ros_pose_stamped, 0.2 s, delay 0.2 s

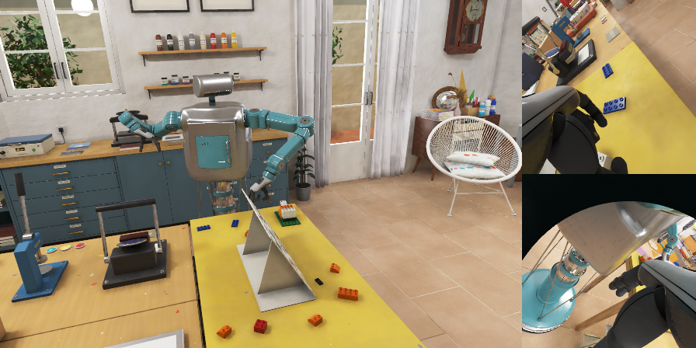R 102 -398 291, 1 0 -100, 0 100 0, 96, tips 15 -12 123, 21 106 124, 4 106 125. L 394 287 83, -1 0 -100, -59 81 1, 31, tips 16 -16 108, 16 -79 112, 6 -44 74. Base. Camera 1879 526 756, -94 -14 -33, -13 99 -5
right_pose: {position: {x: 0.1023, y: -0.3983, z: 0.2905}, orientation: {x: 0.000, y: 1.000, z: 0.000, w: 0.003}}
right_gripper: {position: 0.0960}
right_thumb: {thumb_x: 0.0151, thumb_y: -0.0120, thumb_z: 0.1231}
right_index: {index_x: 0.0212, index_y: 0.1057, index_z: 0.1242}
right_middle: {middle_x: 0.0041, middle_y: 0.1062, middle_z: 0.1253}
left_pose: {position: {x: 0.3938, y: 0.2869, z: 0.0831}, orientation: {x: 0.308, y: -0.951, z: -0.003, w: 0.003}}
left_gripper: {position: 0.0308}
left_thumb: {thumb_x: 0.0162, thumb_y: -0.0155, thumb_z: 0.1083}
left_index: {index_x: 0.0158, index_y: -0.0791, index_z: 0.1116}
left_middle: {middle_x: 0.0063, middle_y: -0.0435, middle_z: 0.0742}
base: {forward: 0.0000, left: 0.0000, turn_left: 0.000}

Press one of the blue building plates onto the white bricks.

right_pose: {position: {x: 0.1023, y: -0.3984, z: 0.2905}, orientation: {x: 0.000, y: 1.000, z: 0.000, w: 0.003}}
right_thumb: {thumb_x: 0.0150, thumb_y: -0.0119, thumb_z: 0.1231}
right_index: {index_x: 0.0212, index_y: 0.1056, index_z: 0.1243}
left_pose: {position: {x: 0.4427, y: 0.1888, z: 0.0675}, orientation: {x: 0.419, y: -0.908, z: -0.002, w: 0.001}}
left_gripper: {position: 0.0240}
left_thumb: {thumb_x: 0.0162, thumb_y: -0.0205, thumb_z: 0.1061}
left_index: {index_x: 0.0165, index_y: -0.0732, index_z: 0.1070}
left_middle: {middle_x: 0.0063, middle_y: -0.0435, middle_z: 0.0732}
base: {forward: -0.0001, left: 0.0001, turn_left: 0.000}
